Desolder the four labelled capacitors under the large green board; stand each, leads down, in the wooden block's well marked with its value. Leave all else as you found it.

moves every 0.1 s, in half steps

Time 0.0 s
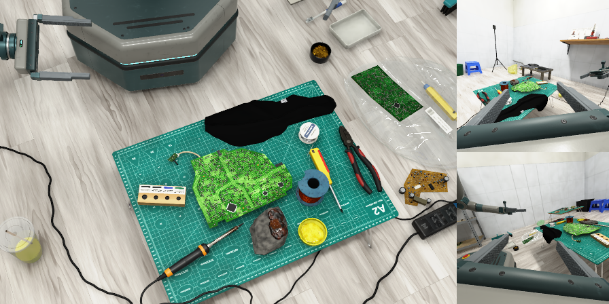C561 R417789477599512507502534406128e323735539 L550775506455511411412478542128e545732634

R500498500 L500498502
B502498502
B509492508
B519484517
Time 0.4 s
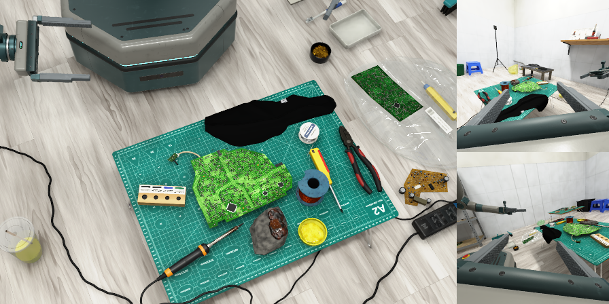C561 R417788474599512508503534406128e323735537 L550775505456511411411478541128e544732634

B529477526
R498502498 B537470534
B544465540
B549461545
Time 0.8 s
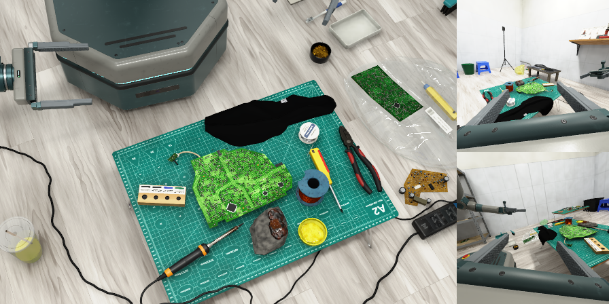C561 R419788454598512518513534407128e320735510 L548775499465511407408478532128e531732627

B552459548
B554457550
B554458550
B552459548
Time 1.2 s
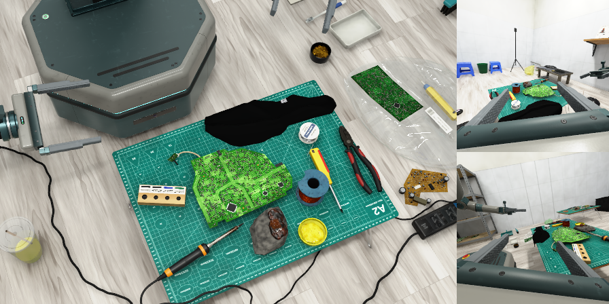C561 R426789428594512531526534410128e320735470 L547775490479511403404478518128e513732615

B548463544
B542467538
B534473531
B525479524
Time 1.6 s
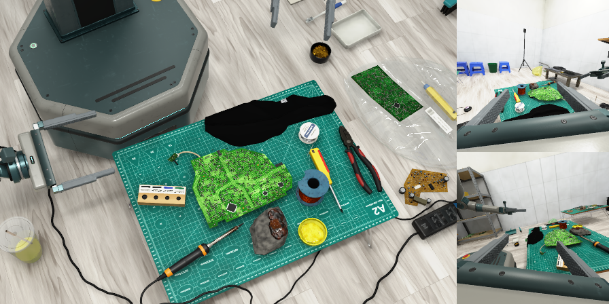C561 R434789409590512541535535413128e324735437 L548775483489511401403478508128e500732603

L500498502 B515487515
hold
hold
hold
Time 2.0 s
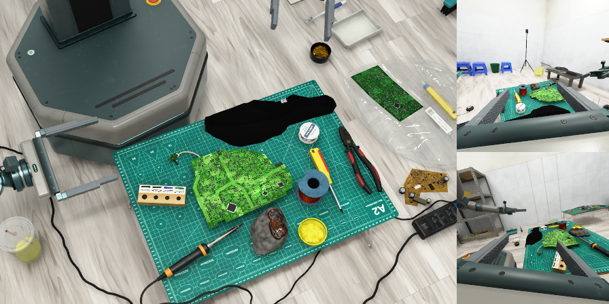C561 R435788406590512543536534413128e325735430 L548775482491511401403478507128e497732600

hold
hold
hold
hold
R520502499504506504497 L501500478508496500500
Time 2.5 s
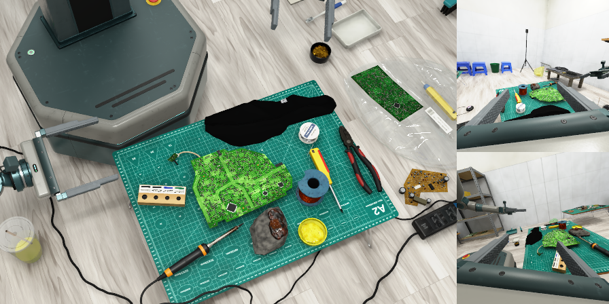C561 R435789406590512542536534413128e325735430 L548775482491511401403478507128e497732600

R546504496510514508500 L502502454516492501495
R582510494519524515490 L506506420528488501500
R610512493525534519483 L507508398538482502496
R608512493527534519500 L509506402536482502500
